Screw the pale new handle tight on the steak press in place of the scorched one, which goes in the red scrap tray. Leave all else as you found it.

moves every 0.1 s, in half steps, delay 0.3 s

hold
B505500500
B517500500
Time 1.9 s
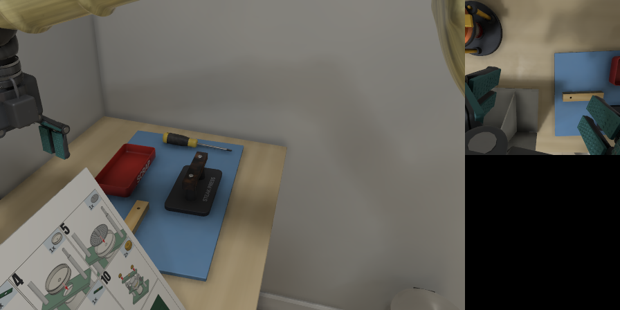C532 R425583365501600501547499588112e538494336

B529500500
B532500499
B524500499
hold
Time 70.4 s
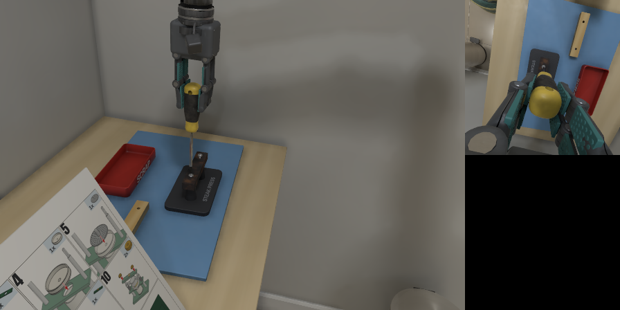C532 R485573422500600500406500535031e602492399

R502500487500618497500
R500498484500616500500e458458415
R497498487500616500500e452464415
R495500488499616498500e441468411
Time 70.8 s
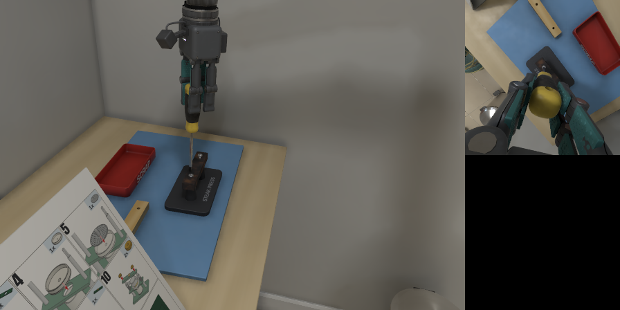C532 R487573420500600500468500595031e596480383

R491500489499616498500e434474409
R491500492500616497500e431484409
R490500495500616497500
R489500496500616500500
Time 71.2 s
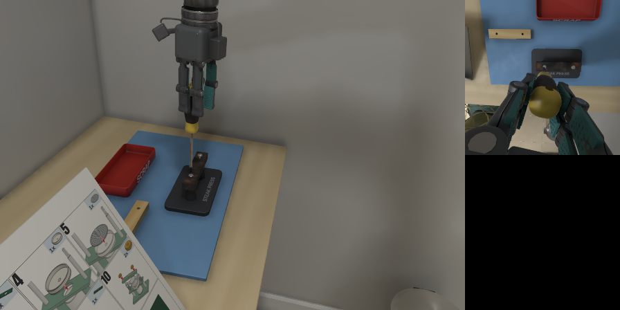C532 R486572417500600500553501585031e586472364

R489498499502616499500
R489498502502616499500
R488500505500614500500
R492502507499614498500
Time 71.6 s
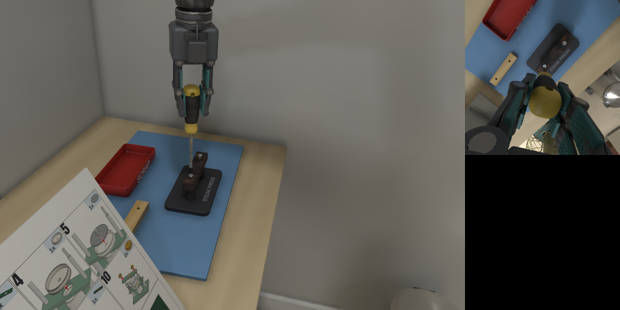C532 R484573416500600500597500524031e570469344

R495500510499616498500
R495500510502614499500
R497500508502580499500
R500500503502534499500
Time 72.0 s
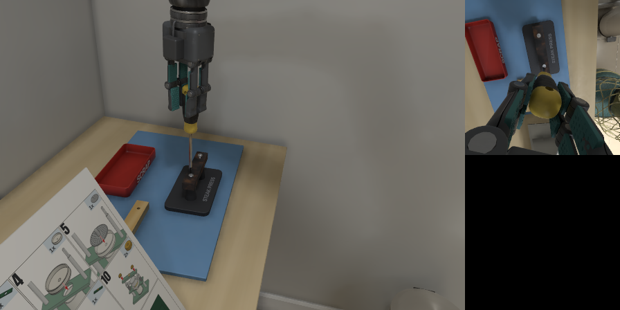C532 R482572417500600500581500441031e552474328

R503500503500508500500
R502498499
hold
R502504499
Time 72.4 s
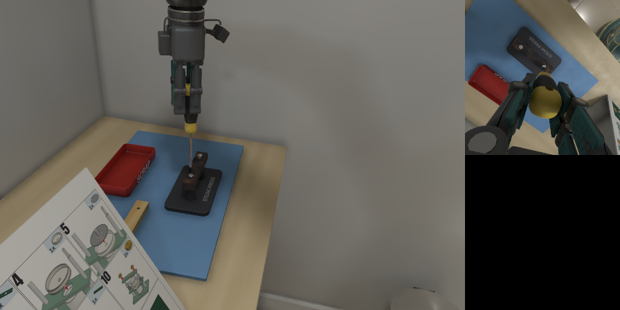C532 R481573418500600500525500403031e541480320

R501512502
R501516502
R500516500500498500500
R500510494500466500500
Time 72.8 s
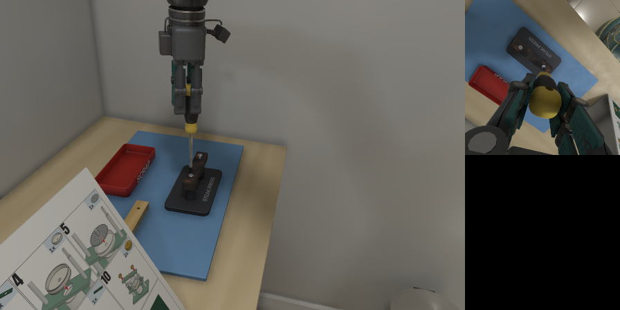C532 R481573418500600500524500403031e541479320

R502512490500418500500
R504512489498390501500e575464562
R506512489497382503500
R508512491496382501500
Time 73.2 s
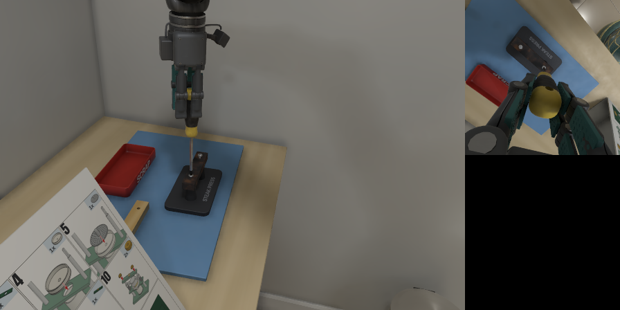C532 R481575418500600501534501406031e542479322

R509510492496382501500
R512510495496382501500
R514510498496382501500
R513510502496382501500
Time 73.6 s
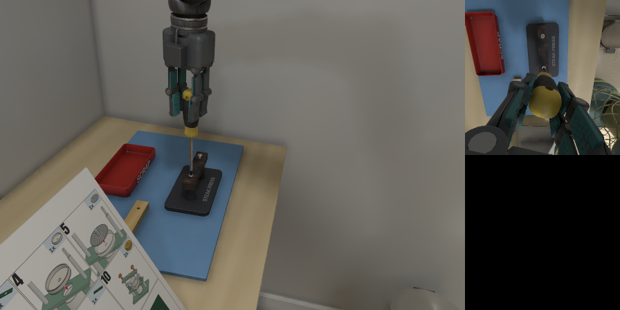C532 R483575416500600502593500462031e558472334

R511510504497382500500
R509510508497380500500
R508510509496380501500e576530614
R506510513496382501500
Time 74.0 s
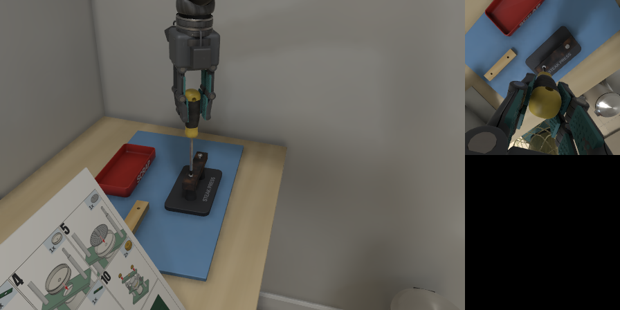C532 R485575416500600501588499547031e575470351

R503510513496382501500
R501510513497382500500
R496510511497382500500
R494508511498382501500
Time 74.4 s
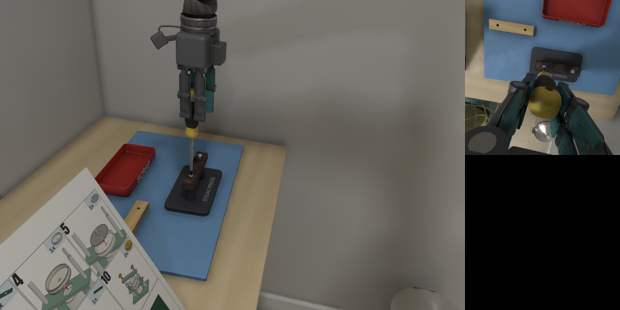C532 R487575418500600501520498598031e589474371

R491508511498382501500e529562588
R489508509498382501500e521564582
R488508508498382501500e516562571
R489506502500384503500e513556560
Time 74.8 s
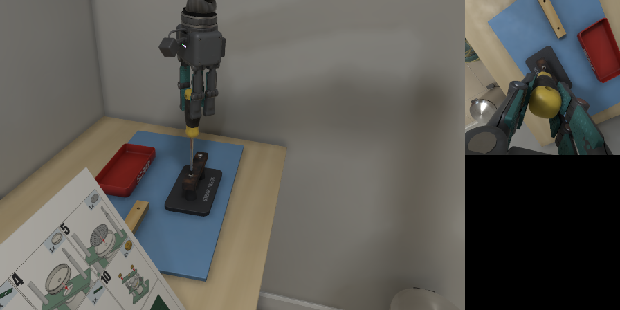C532 R486575420500600501437500578031e598485390

R487506501501386504500e509552553
R490496501501416504500e507536536
R496482501500462503500e509516513
R502476499500518503500e508490491
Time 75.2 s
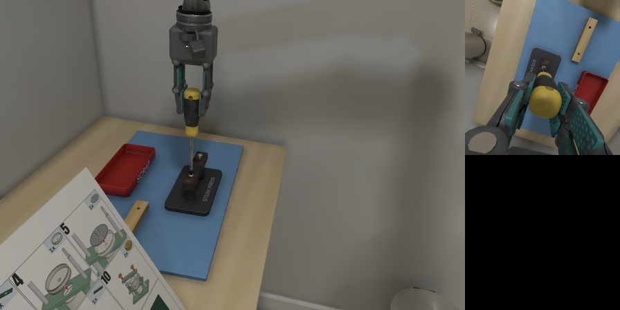C532 R484575422501600499401501512031e601497405

R509484495501572502500e505468469
R512496495500604500500
R512500495499614498500
R510500494499616498500
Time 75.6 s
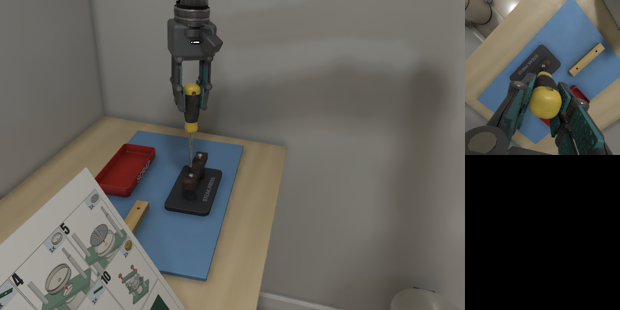C532 R483573422500600499404500472031e602500408

R508498491500614497500
R506498489500616497500
R505500488499616498500e471450427
R502500487499616498500e468454424
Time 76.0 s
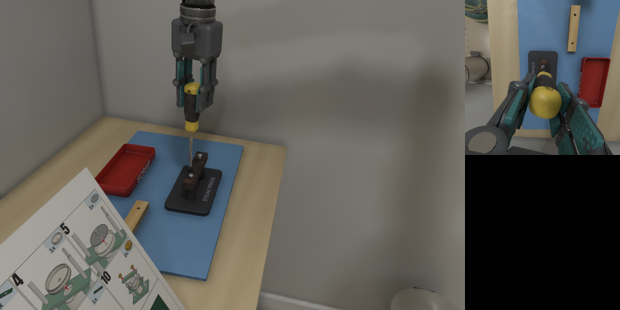C532 R486572421500600500414500552031e601489396

R501498489499616498500e458456415
R497498487502616499500e449460409
R494498487502616499500
R494500490499616498500
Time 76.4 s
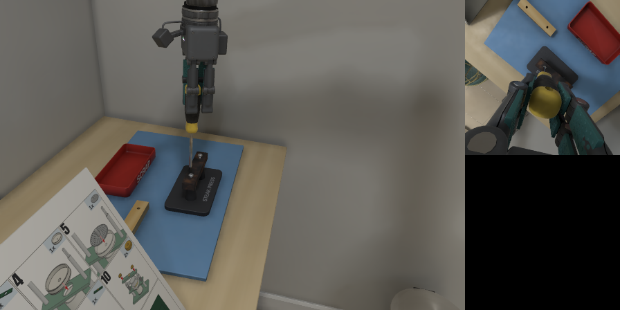C532 R487572419500600499485501599031e595478380

R492500494499616498500
R490500495499616498500
R489500496502616499500
R489500499502616499500
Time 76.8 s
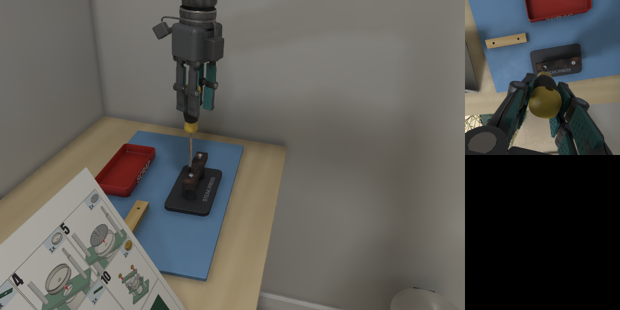C532 R486572417500600500567500575031e583471360

R489500502499616498500e423510427
R491500505499616498500e424518434
R494500508500616497500e424524434
R494500508502616499500
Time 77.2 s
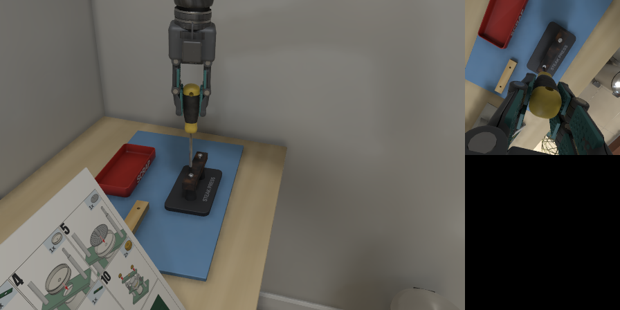C532 R484572416500600500600500507031e566470341

R495500510502616499500
R498500507502588499500
R500500503500542500500
hold
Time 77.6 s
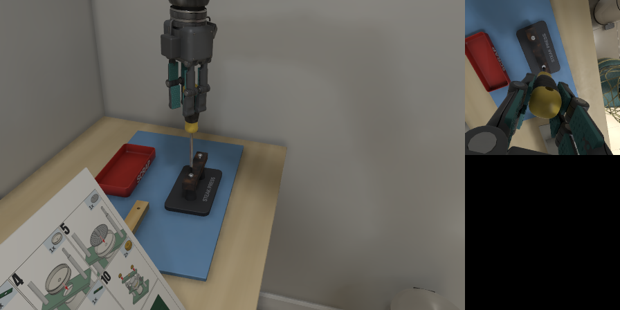C532 R482572418500600500561500420031e550475327

hold
R500498500500500500500
hold
hold
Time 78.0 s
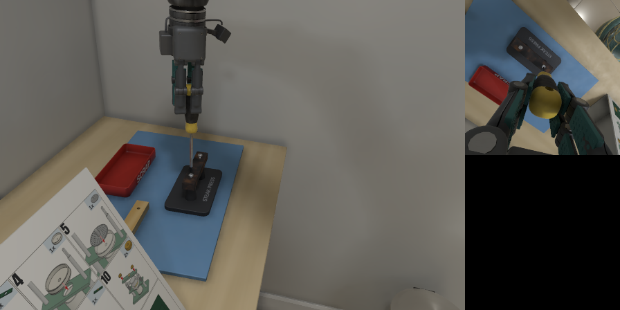C532 R481573418500600500524500403031e542479321

R500508500
R499516498
R499518498
R500512497500492500500
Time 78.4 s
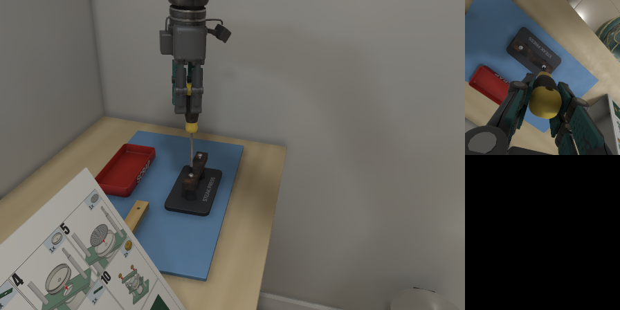C532 R481572418500600500524500403031e542479321

R502512493500452500500
R502512490500408500500
R505512490498386501500
R508512491496382501500
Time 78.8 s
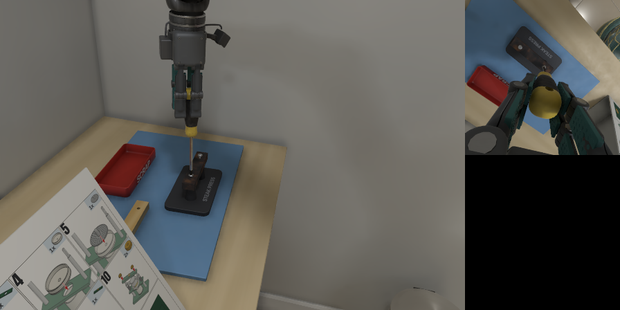C532 R481575418500600500526500404031e542479322

R509512492496382501500
R511512491496382501500
R512512495496382501500
R513512499497382500500
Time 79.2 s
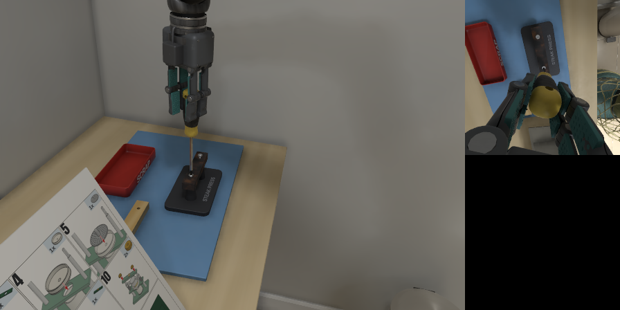C532 R482575417501600501586500449031e555473332

R513510502497380500500e582506603
R511510504496380501500
R509510508496382501500
R506510510496382501500
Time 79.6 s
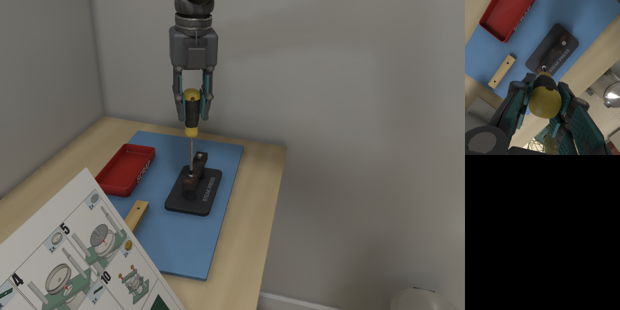C532 R485575416500600502594499533031e572469348

R502510511497382500500
R501510513497382500500
R499510514496382501500
R498510513498382501500e544560599
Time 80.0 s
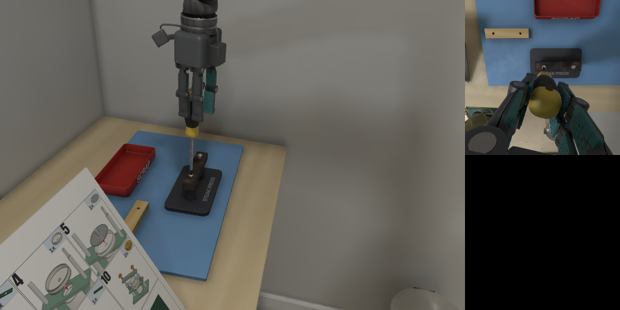C532 R487575417500600502534498594031e588473368

R494510511498382501500
R492510509498382501500
R488508508500382500500
R488508505501382502500
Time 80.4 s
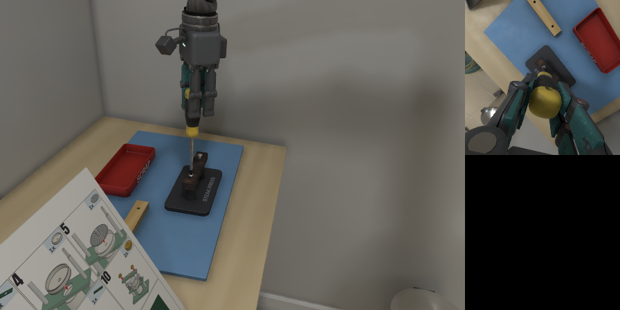C532 R487575420500600501450500587031e598483388

R487508501500384503500
R489504499500392503500e509554553
R493492501500430503500
R496480501500476503500
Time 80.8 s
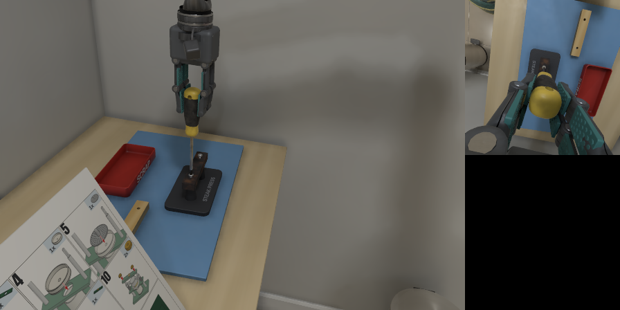C532 R484575422501600500401501517031e601495402

R503478497501536502500
R509488495500584500500
R512498495500608500500
R512500495499614498500
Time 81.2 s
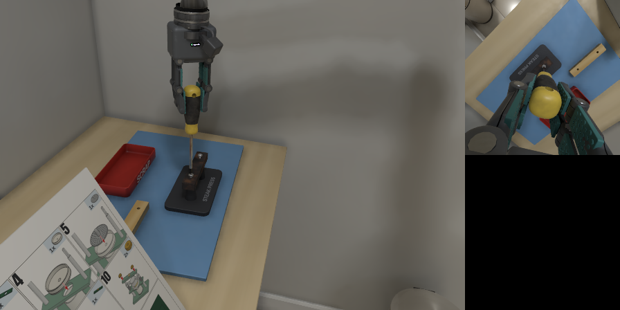C532 R483574423500600500406500466031e602501409

R510498494499616498500e487450442
R508498491500616497500e483450438
R508498488500616497500
R505500488499616498500
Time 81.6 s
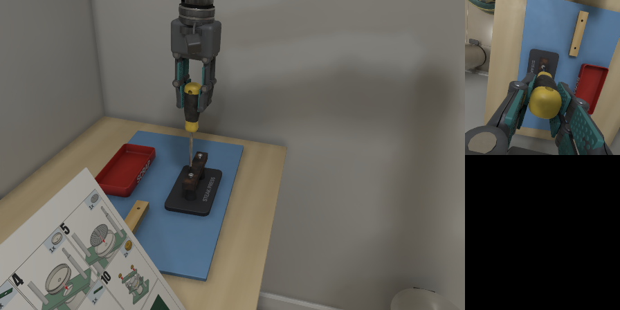C532 R485572422500600500407500538031e602491399

R501498486500616500500
R499498487502616499500
R497498487500616497500
R494500490499616498500e442470412
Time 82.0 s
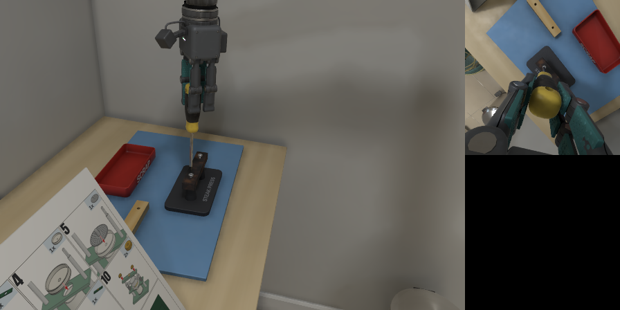C532 R487572420500600499470501595031e597480384

R492500491499616498500e439478415
R492500494500616500500e432484413
R490500495502616499500e428490412
R489500496500616497500e424498415
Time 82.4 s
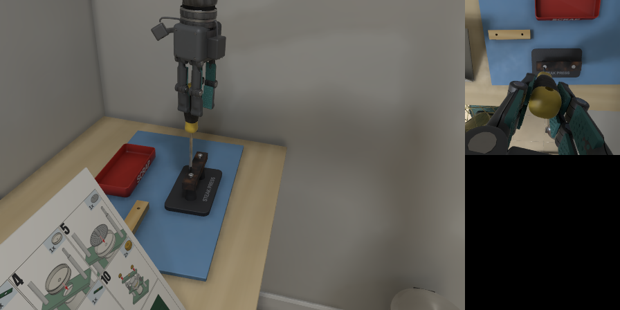C532 R486572417500600500554500584031e585472364

R487500501499616498500e420506418
R490500504500614500500e420512421
R491500505502616499500e421520425
R492500507502616499500
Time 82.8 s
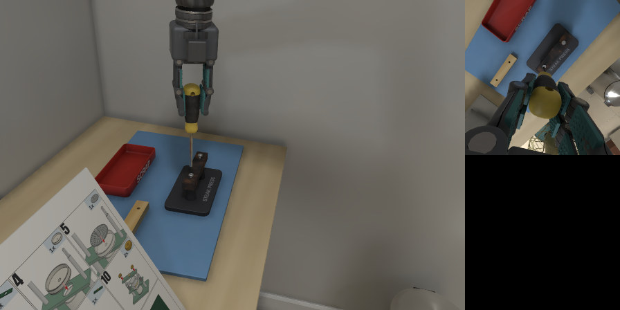C532 R484572416500600500599500511031e570469345

R494500508502616499500
R497500508499612498500
R498498507500576500500
R500500503500530500500
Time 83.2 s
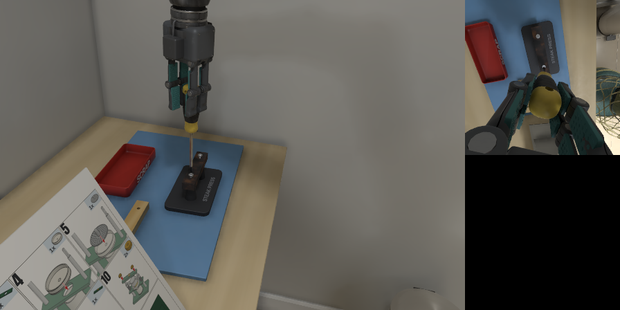C532 R482572417500600500572500431031e553474329

hold
R502500499500500500500
hold
R500504500
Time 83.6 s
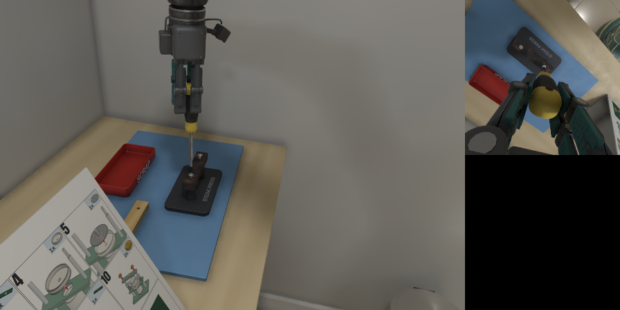C532 R481572418500600500525500403031e542479321

R501512502
R500516500
R499516498500498500500
R500512494500462500500
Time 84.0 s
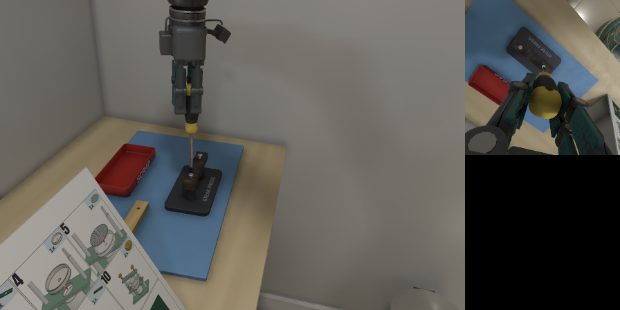C532 R481573418500600500524500403031e542479322

R502512490500414500500
R505512490498388501500
R508512491497382500500
R508512491497382500500
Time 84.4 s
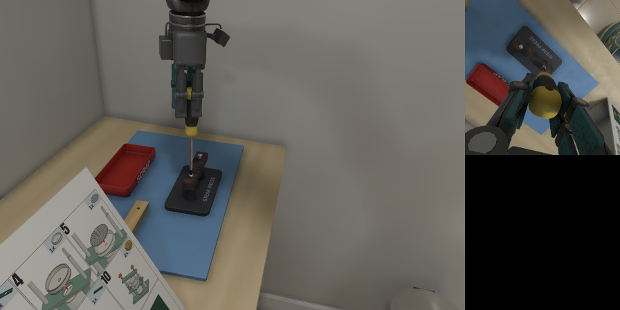C532 R481574418500600501528500404031e543478323

R511512491496382501500
R512512495496382501500
R513512499496380501500e585494601
R511512501497380500500e584504605
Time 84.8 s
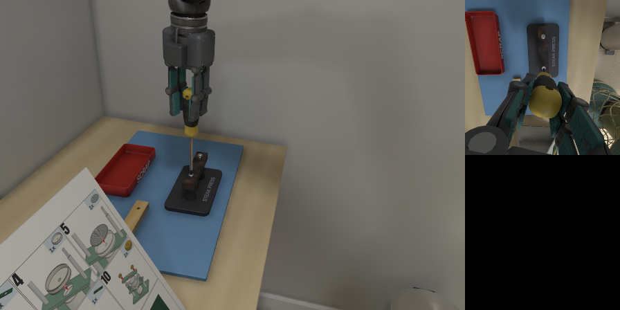C532 R483575416501600502593500464031e559472334

R511512504497382500500
R509512508496382501500
R509510511494382500500
R505510512497380500500
